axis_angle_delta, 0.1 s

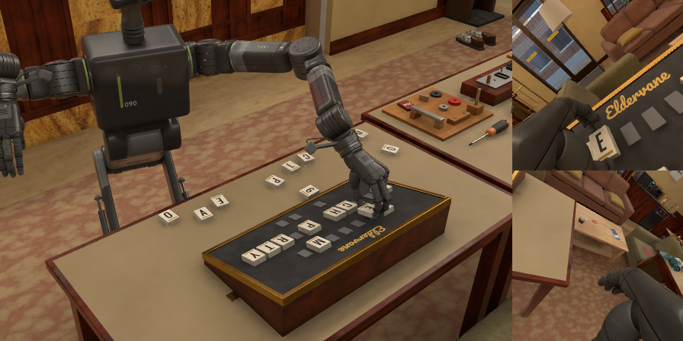R 367 -359 216, -1 0 -100, 99 -15 -1, 96, tips 15 -12 123, 21 106 124, 4 106 125, -13 107 122, -28 104 102. L 731 405 115, 23 9 -97, -92 -29 -25, 41, tips 15 -18 124, 23 -73 126, 6 -73 125, -10 -42 56, -22 -41 51. Base. Camera 1721 -274 996, -78 30 -55, 36 93 0

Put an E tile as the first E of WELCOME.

right position: 0.0 0.0 0.0
left position: 0.0 0.0 -0.3; rotation: 0.03 0.11 -0.99 0.5; gripper: 2.6; thumb: 0.2 -2.4 -0.5; index: -0.1 1.2 -0.2; middle: -0.1 1.0 -0.3; ring: 0.0 0.1 0.1; little: 0.0 0.0 0.0
base: 0.0 0.0 0.0
